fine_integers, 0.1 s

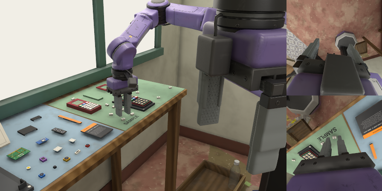R 460 -230 37, 0 0 -100, 95 31 0, 23. L 462 362 275, 0 0 -100, 0 -100 0, 94. Base. Camera 640 590 432, -27 -89 -37, -96 29 1
45973,-23004,3681,18447,25408,-21,2318,46248,36190,27539,-31412,1,-8,9400,0,0,0

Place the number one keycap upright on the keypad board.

45983,-23009,3466,18448,25409,-21,2318,46235,36201,27534,-31417,0,-7,9400,3,0,4
